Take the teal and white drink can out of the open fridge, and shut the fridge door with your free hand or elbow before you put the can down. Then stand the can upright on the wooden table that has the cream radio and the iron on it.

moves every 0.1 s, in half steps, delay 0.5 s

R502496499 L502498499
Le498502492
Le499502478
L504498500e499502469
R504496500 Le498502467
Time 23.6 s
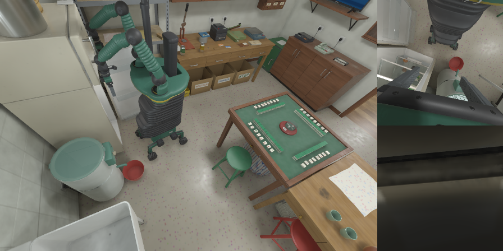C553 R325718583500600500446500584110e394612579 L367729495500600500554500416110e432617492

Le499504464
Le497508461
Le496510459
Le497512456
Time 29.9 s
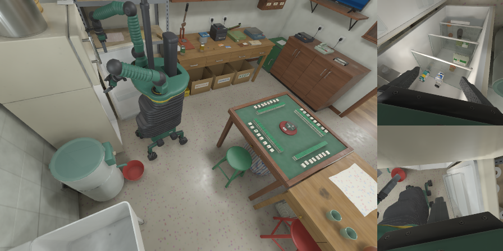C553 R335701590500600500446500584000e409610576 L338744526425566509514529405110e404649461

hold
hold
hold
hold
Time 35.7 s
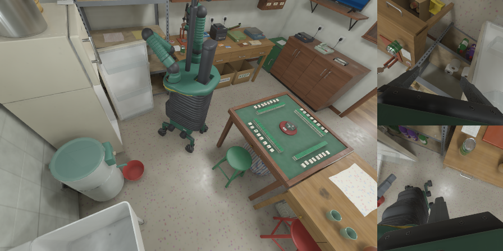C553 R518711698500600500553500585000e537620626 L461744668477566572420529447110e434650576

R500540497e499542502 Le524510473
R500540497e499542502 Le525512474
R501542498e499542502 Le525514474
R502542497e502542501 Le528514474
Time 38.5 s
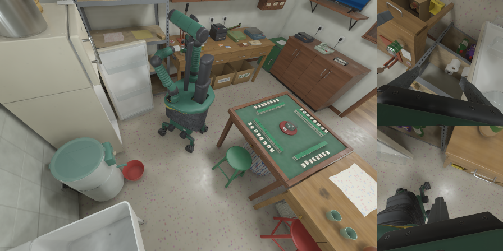C553 R518770698500600500553500585000e537679626 L461744668477566572420530447110e450688546

R501500496
hold
hold
hold
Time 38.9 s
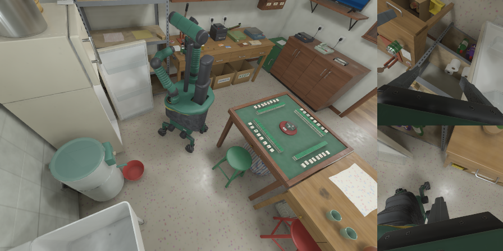C553 R518774698500600500553500585000e537683626 L461744668477566572420530447110e450692546

R496486499502500501500 L477502477505486491500
R489472501504502505500 L451504452509468479500
R483460499507504508500 L425506427514454468500
R477450500508504509500 L408508413518442461500e480520421
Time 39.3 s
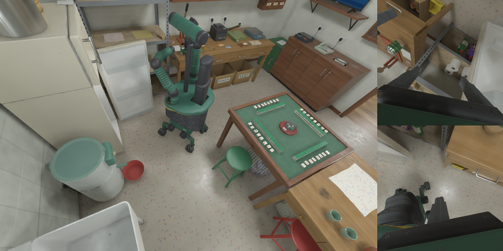C553 R518775698500600500553500585000e537684626 L461744668477566572420530447110e450692546

R474446500507504511500 L400510407517436458500e483524421
R476448502507504511500 L398512406517436458500e490524424
R476450502507504511500 L401512406517436458500e496524426
R476448502508504509500 L402512404520434457500e501524430
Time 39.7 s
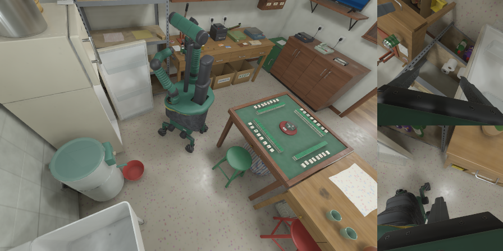C553 R517773699499600501553500585000e538684625 L457745665475565571426534442110e449693541

R478446503507504511500e513500490 L401514406522434459500
R478448503507504511500e518500493 L398514406522436462500
R478448503507504511500e515502494 L400516407527438465500
R478448503507504511500e511502493 L399518409532436469500
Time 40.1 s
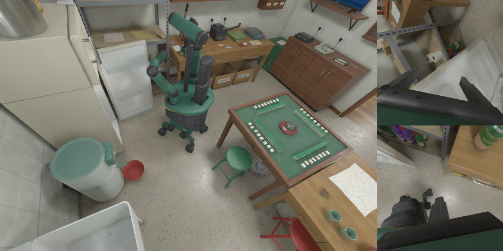C553 R511762699492599507556499583000e538684620 L435747645463566565475561425110e445698524

R478448503507504511500e509500495 L399518409537436475500
R479450504507504508500 L404518415536440483500
R485462503505502506500 L426514435529454489500
R490474503504502505500 L450510456521468493500
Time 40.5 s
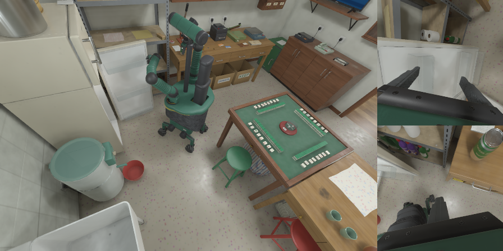C553 R506751700485598513559498581000e541684617 L413750626455569557531571437110e446703509

R493480502504502505500 L463506469515474497500e552460518
R493480502504502505500 L466504472515476497500e608408573
R496480502 L466504469515478497500e620400610
R492476504502502504500 L455508460520472497500e598420634
